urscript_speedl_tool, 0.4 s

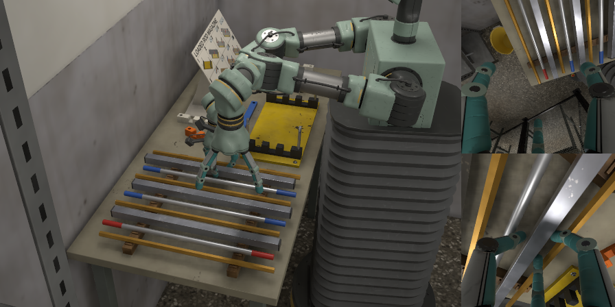R -42 1085 1430, 0 100 0, 28 0 96, 46, tips 0 -31 147, 27 16 147, -27 16 147. L -2 839 1072, 0 100 0, 11 0 99, 142, tips 0 82 147, 71 -41 147, -71 -41 147. Base. Camera 1119, 0 58 81, 100 0 0

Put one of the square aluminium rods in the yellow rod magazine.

speedl(in_tool([0.000, 0.000, 0.000, 0.00, 0.00, 0.00]), a=5) # right
rq_move(191) # right
set_thumb([0.000, 0.016, 0.000]) # right
set_index([-0.012, -0.006, 0.000]) # right
set_middle([0.012, -0.005, 0.000]) # right
speedl(in_tool([0.000, 0.000, 0.000, 0.00, 0.00, 0.00]), a=5) # left
rq_move(0) # left
set_thumb([0.000, 0.000, 0.000]) # left
set_index([0.000, 0.000, 0.000]) # left
set_middle([0.000, 0.000, 0.000]) # left
set_base([0.000, 0.000, 0.000])
